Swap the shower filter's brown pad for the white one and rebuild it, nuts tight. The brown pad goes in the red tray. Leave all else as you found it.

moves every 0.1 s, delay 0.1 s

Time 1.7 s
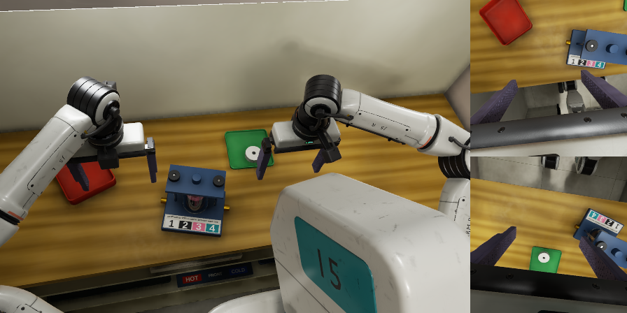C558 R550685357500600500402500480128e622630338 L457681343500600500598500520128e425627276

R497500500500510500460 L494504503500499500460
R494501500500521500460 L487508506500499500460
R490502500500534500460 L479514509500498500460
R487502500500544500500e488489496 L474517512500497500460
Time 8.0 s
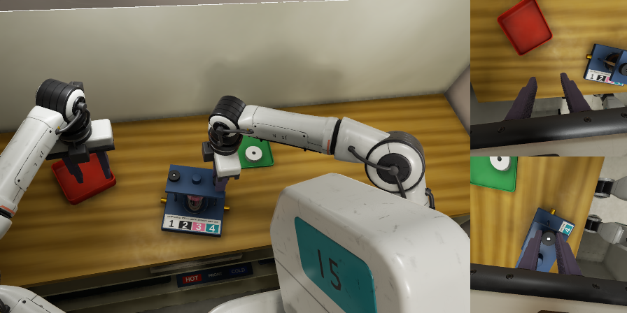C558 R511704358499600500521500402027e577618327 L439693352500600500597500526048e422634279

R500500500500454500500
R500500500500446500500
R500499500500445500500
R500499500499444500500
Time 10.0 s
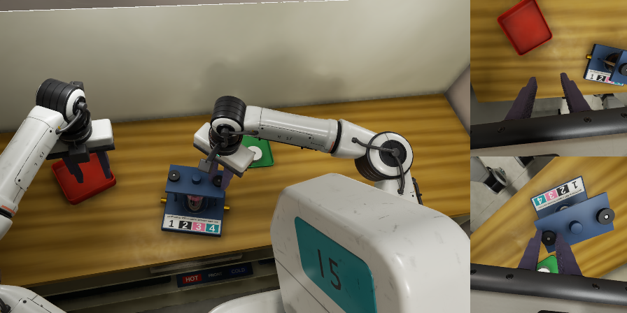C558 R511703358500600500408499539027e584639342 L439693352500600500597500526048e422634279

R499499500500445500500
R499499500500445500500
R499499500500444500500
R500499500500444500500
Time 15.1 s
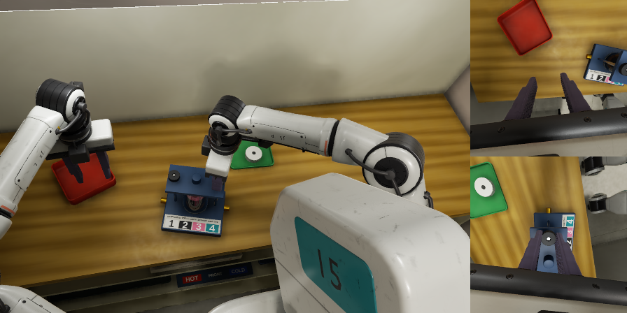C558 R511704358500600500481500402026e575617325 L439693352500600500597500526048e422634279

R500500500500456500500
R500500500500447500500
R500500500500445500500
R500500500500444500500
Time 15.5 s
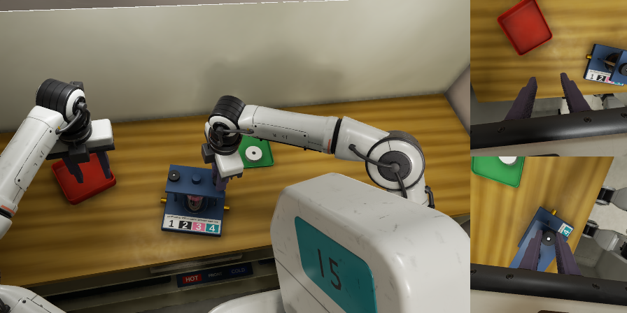C558 R511704358500600500551500414025e579621330 L439693352500600500597500526048e422634279

R500500500499444500500
R500500500499445500500e503509508
R500500500500445500500
R500500500500444500500
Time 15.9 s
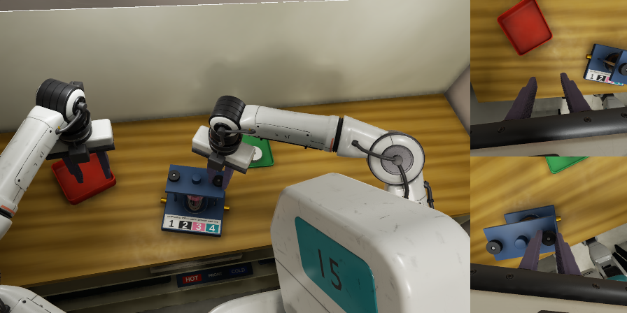C558 R511704358500600500598500481025e581625334 L439693352500600500597500526048e422634279

R500500500499444500500
R500500500499445500500
R500500500500445500500
R500500500500444500500
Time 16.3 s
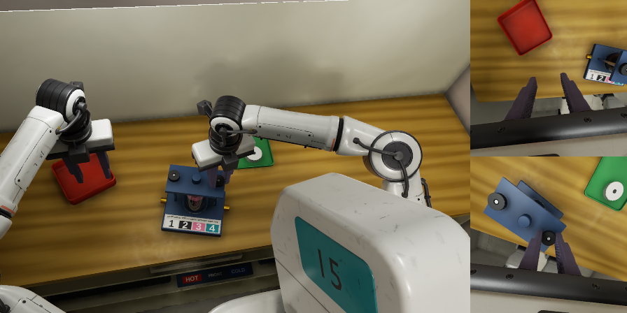C558 R511703358500600500580500560025e583630337 L439693352500600500597500526048e422634279

R500500500500444500500
R500499500500444500500e500508504
R500499500500445500500
R500499500500445500500
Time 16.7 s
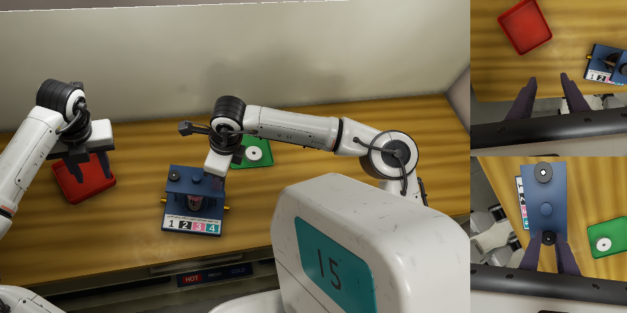C558 R511703358500600500509500600025e584634340 L439693352500600500597500526048e422634279

R500499500500444500500
R499499500500444500500
R499499500500444500500
R499499500500445500500e499505502
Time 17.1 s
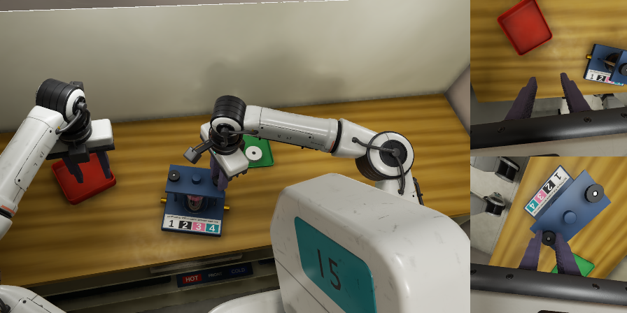C558 R511703358500600500432500573025e584639342 L439693352500600500597500526048e422634279

R500499500500445500500
R500499499500444500500
R500499499500444500500
R500499499500444500500
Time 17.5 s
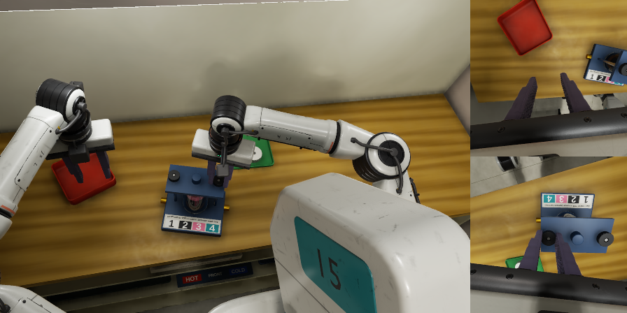C558 R511703358500600500400500499025e584641343 L439693352500600500597500526048e422634279

R500499499500444500500
R500499499500444500500
R500499499500448500510
R500499499500468500500
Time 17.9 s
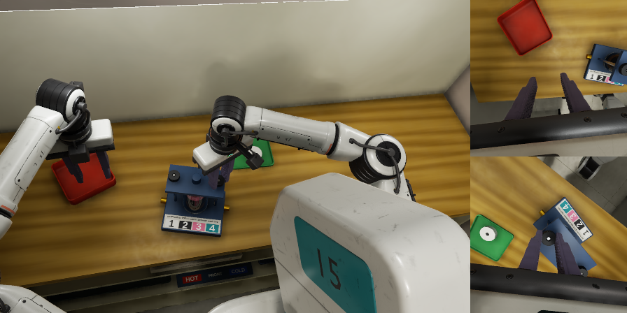C558 R511703358500600500433500426025e584645344 L439693352500600500597500526048e422634279

R500499500500489500500
R500500500
hold
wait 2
R500500500500523500500e500494498
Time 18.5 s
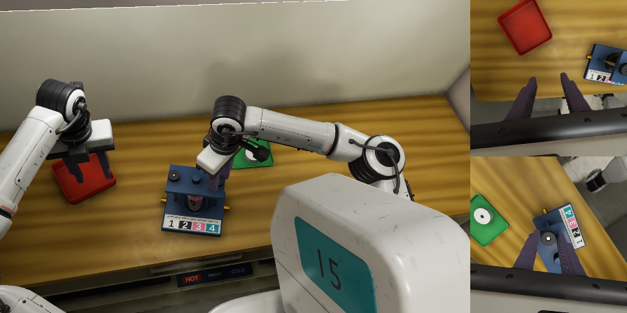C558 R511703358500600500440500420035e584645344 L439693352500600500597500526048e422634279

R500500500500546500500
R500500500500555500500
R500500500500556500500
R500500501500556500500
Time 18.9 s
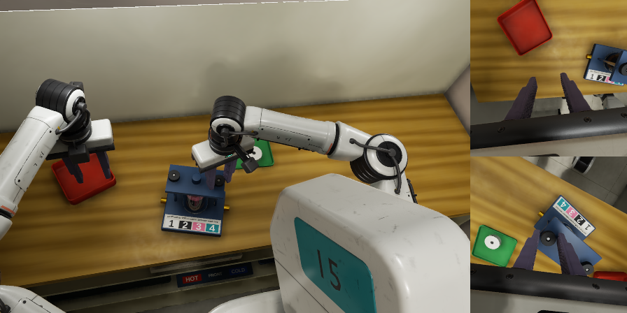C558 R511703358500600500404500472035e584642343 L439693352500600500597500526048e422634279

R500500500500555500500
R500500500500555500500e501489496
R500500500500556501500
R500499500500556500500
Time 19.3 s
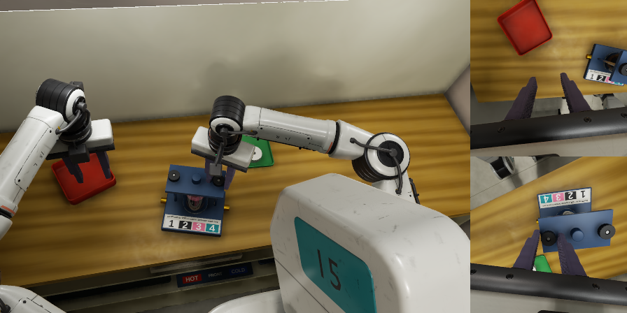C558 R511703358500600500415500553035e584638341 L439693352500600500597500526048e422634279

R500500500500556500500
R500500500500555500500
R501500500500555500500
R500500500500556500500
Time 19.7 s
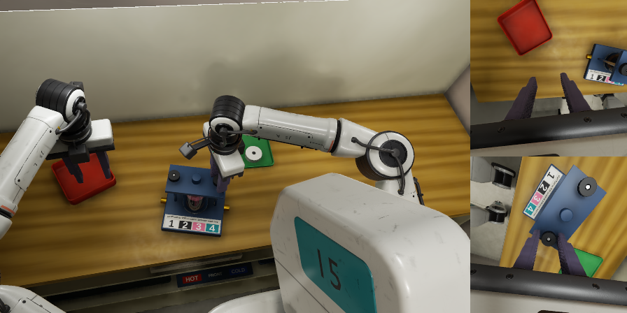C558 R511703358500600500482500598035e584635340 L439693352500600500597500526048e422634279

R500500500501556500500
R500499500501556500500e499487493
R500500500500555500500
R500500500500555500500
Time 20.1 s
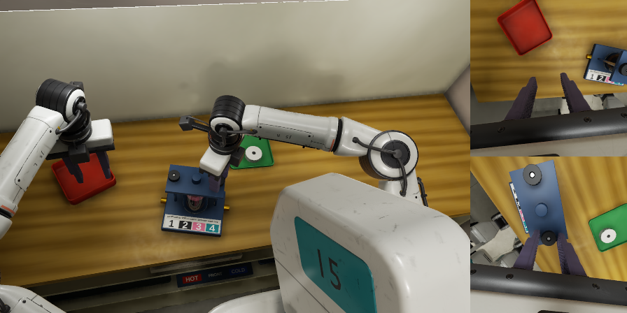C558 R511703358500600500562500579035e583631337 L439693352500600500597500526048e422634279

R500500500500556500500
R500500500501556500500
R500500500501555500500
R500500500500555500500e496488491
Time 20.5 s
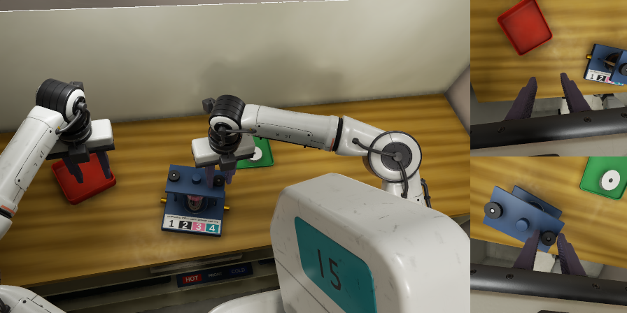C558 R511703358500600500600500507035e581627335 L439693352500600500597500526048e422634279

R500500500500556500500
R500500500500556500500
R500500500500555500500
R500500500500555500500
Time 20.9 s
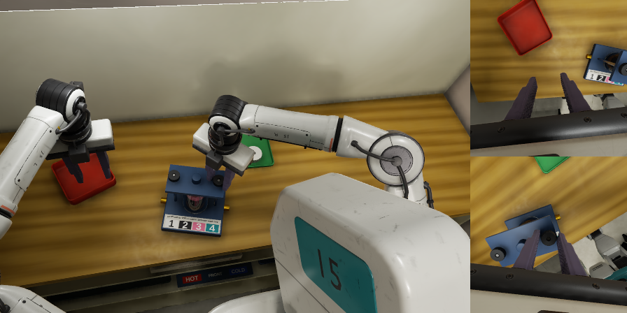C558 R511703358500600500572500430035e579622331 L439693352500600500597500526048e422634279

R500500499500556500500
R500499500500556500500
R500500500500551500500e491490486
R500500500500532500500
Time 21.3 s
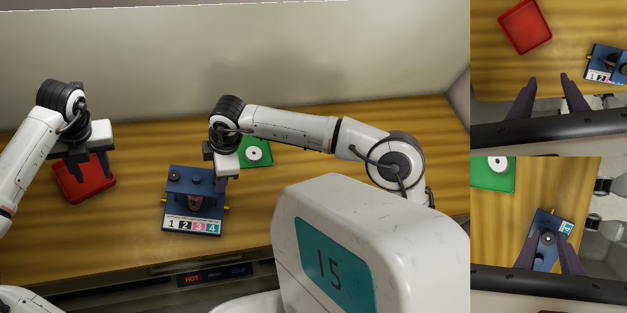C558 R511703358500600500497500400035e576618326 L439693352500600500597500526048e422634279

hold
hold
R500500500500500500465
hold
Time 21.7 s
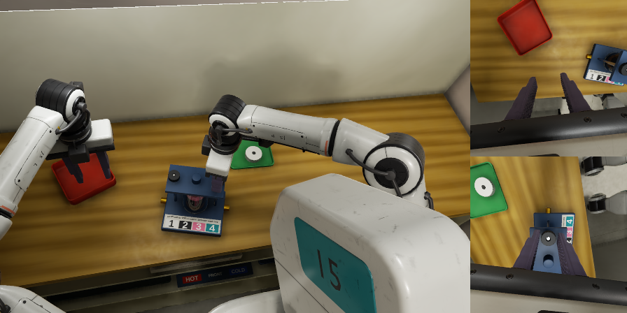C558 R511703358500600500478500402035e575617325 L439693352500600500597500526048e422634279

hold
hold
hold
hold
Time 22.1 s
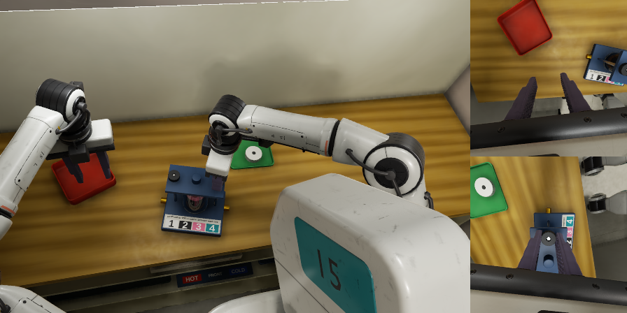C558 R511703358500600500478500402027e575617325 L439693352500600500597500526048e422634279

R500500500500496500500
R500500500500477500500
R500500500500456500500
R500500500500446500500
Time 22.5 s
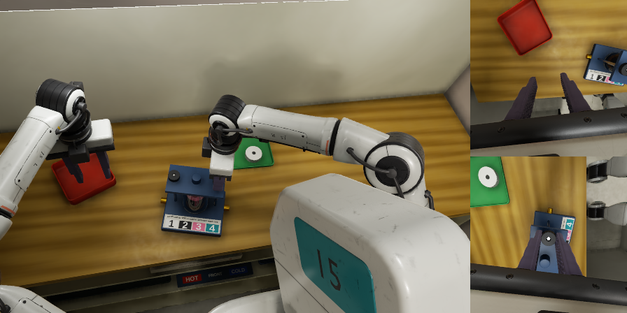C558 R511703358500600500512500401027e577619327 L439693352500600500597500526048e422634279

R500500500500445500500
R500500500500444500500
R500500500500444500500
R500500500500445500500
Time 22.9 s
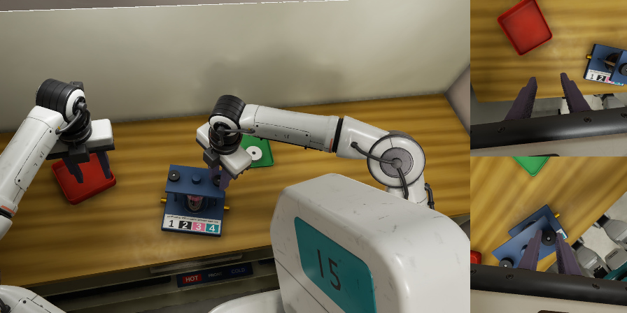C558 R511703358500600500582500443027e580623332 L439693352500600500597500526048e422634279

R500500500500445500500
R500500500500444500500
R500500500500444500500
R500500500500445500500e501508506
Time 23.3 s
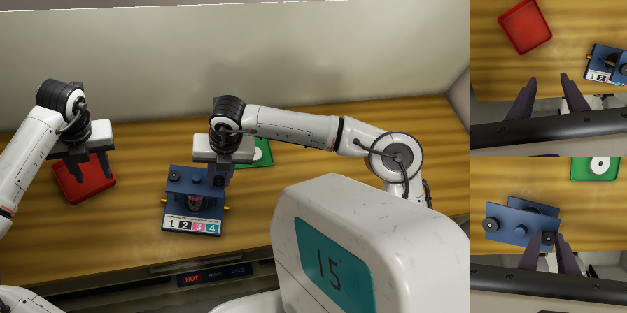C558 R511703358500600500597500523027e582628336 L439693352500600500597500526048e422634279

R500500500500445500500
R500500500500444500500
R500500500500444499500
R500500500500445500500
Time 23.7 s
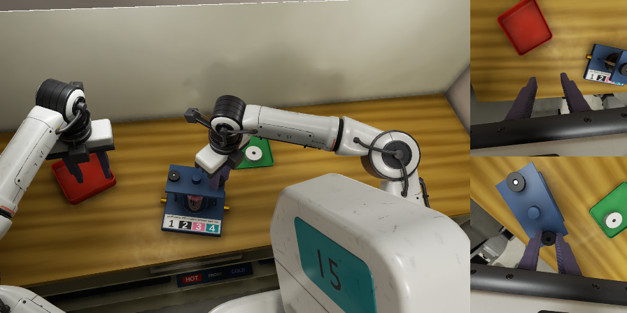C558 R511703358500600500548500587027e583633339 L439693352500600500597500526048e422634279

R500500500500445500500
R500500500500444499500
R500500500500444500500e500506503
R500500500500444500500
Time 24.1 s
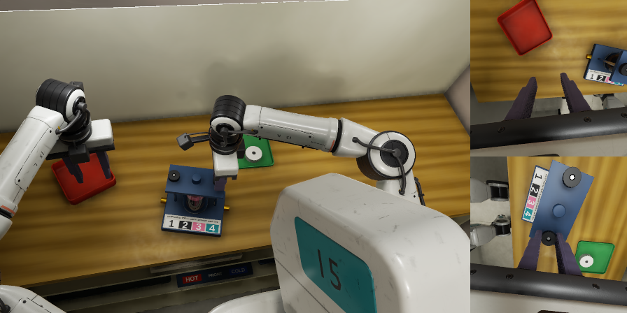C558 R511703358500600500468500595027e584636341 L439693352500600500597500526048e422634279

R500500500500444500500
R500499500500445500500
R500499500500445500500
R500499500500444500500
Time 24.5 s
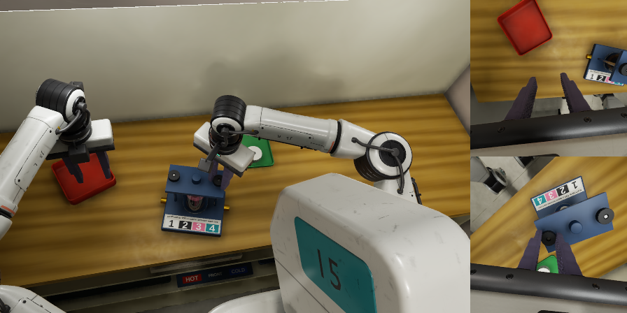C558 R511703358500600500408500540027e584640342 L439693352500600500597500526048e422634279

R500499500500444500500
R500499500500444500500
R500499500500445500500e498503501
R500499500500445500500
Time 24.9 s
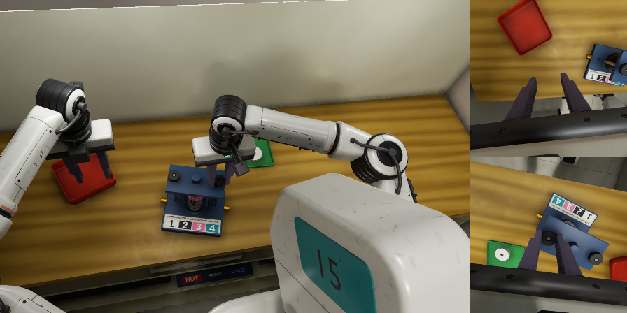C558 R511703358499600500409500458027e584643343 L439693352500600500597500526048e422634279

R500499500500448500510
R500499500500467499508
R500499500500488499500
hold
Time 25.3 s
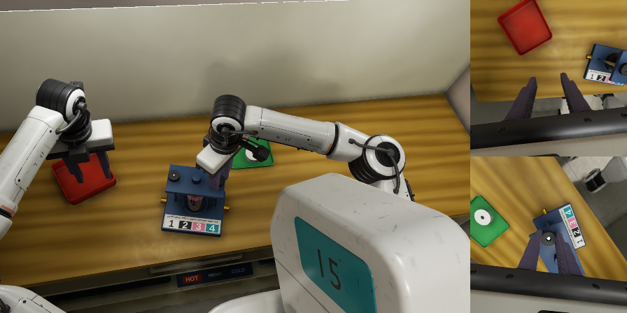C558 R511703358500600500441500419037e584645343 L439693352500600500597500526048e422634279

hold
hold
hold
hold
R500501500500523500500
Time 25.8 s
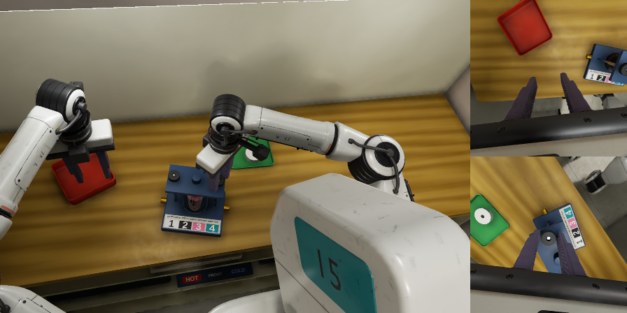C558 R511703358500600500441500420035e584644343 L439693352500600500597500526048e422634279

R500500500500547500500
R500500500500555500500
R500500500501555500500
R500500500501556500500e501490497
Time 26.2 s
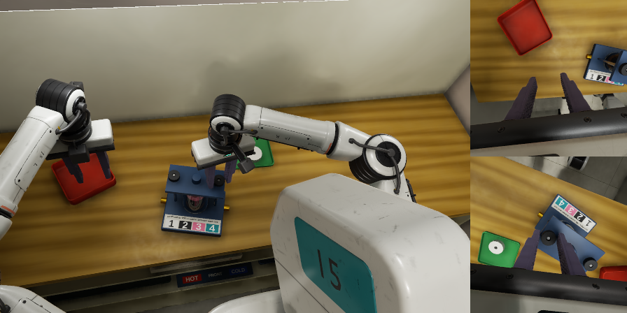C558 R511703358500600500402500482035e584643343 L439693352500600500597500526048e422634279

R500500500500556500500
R500500499500556501500
R500500500500556501500
R500500500500555500500
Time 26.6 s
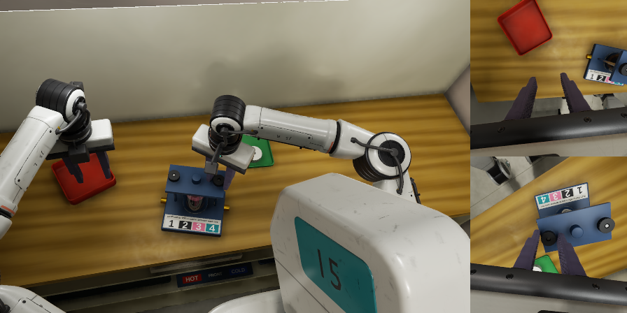C558 R511703358500600500421500562035e584639342 L439693352500600500597500526048e422634279

R500500500500555500500
R499500500500556500500e499489495
R500500500500556500500
R500500500500555500500
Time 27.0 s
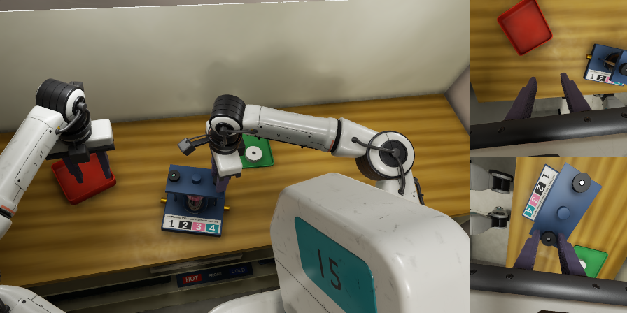C558 R511703358500600500493500600035e583635340 L439693352500600500597500526048e422634279

R501500500500555500500
R500499500501556500500
R500500500501556500500
R500500500500555500500e497489493
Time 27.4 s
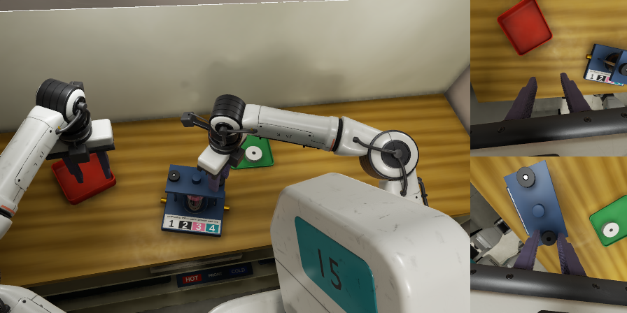C558 R511703358500600500569500572035e583631338 L439693352500600500597500526048e422634279

R500500500500555500500
R500500500500556500500
R500500500500556500500
R500500500500555500500
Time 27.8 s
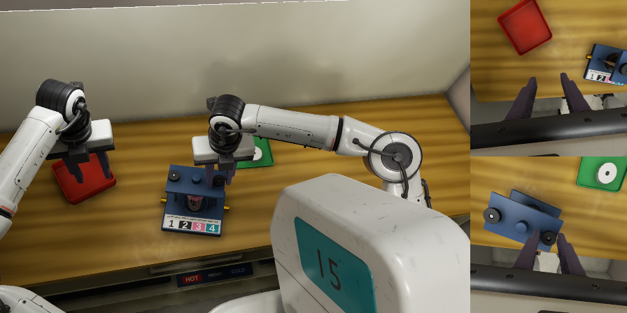C558 R511703358500600500600500497035e582627335 L439693352500600500597500526048e422634279

R500500500501555500500
R500500500500556500500e494487489
R500500500500556500500
R500499500500555500500
